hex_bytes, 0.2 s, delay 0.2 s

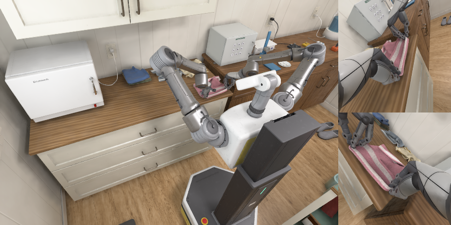R 454 900 1177, -5 100 4, -76 -7 65, 1, tips 16 38 135, 25 54 136, 7 56 136, -11 51 131. L 280 899 1071, 3 100 6, -44 7 -89, 0, tips 17 -42 135, 26 -56 136, 7 -58 134, -11 -63 131. Base. Camera 1375, 2 71 71, 100 -3 0

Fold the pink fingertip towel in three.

8097EB718800800800FFF80080080080080080080080080080080080080780271D8067FD7B6FFF800800800800800800800800800800800800800800800
